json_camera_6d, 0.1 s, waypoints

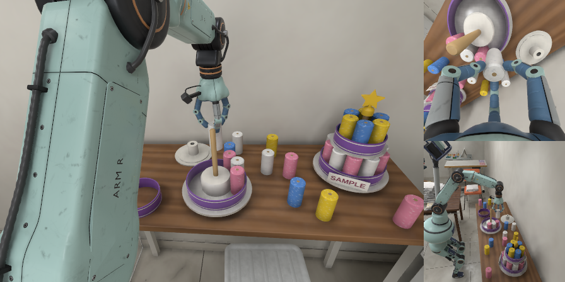R 8 -51 691, 7 83 55, -22 -53 82, 36, tips 0 -26 146, 22 13 146, -23 13 146. Base. Camera 559, -7 -83 -55
{"arm": {"position": [0.008, -0.051, 0.691], "rotation": [-0.974, 0.175, -0.143, -0.215, -0.526, 0.823], "gripper": 0.036, "thumb": [0.000, -0.026, 0.146], "index": [0.022, 0.013, 0.146], "middle": [-0.023, 0.013, 0.146]}, "base": [0.000, 0.000, 0.000]}

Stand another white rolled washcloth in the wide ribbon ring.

{"arm": {"position": [0.010, -0.022, 0.710], "rotation": [-0.975, 0.169, -0.144, -0.213, -0.525, 0.824], "gripper": 0.021, "thumb": [0.000, -0.011, 0.140], "index": [0.003, 0.002, 0.137], "middle": [-0.003, 0.002, 0.137]}, "base": [0.000, 0.000, 0.000]}
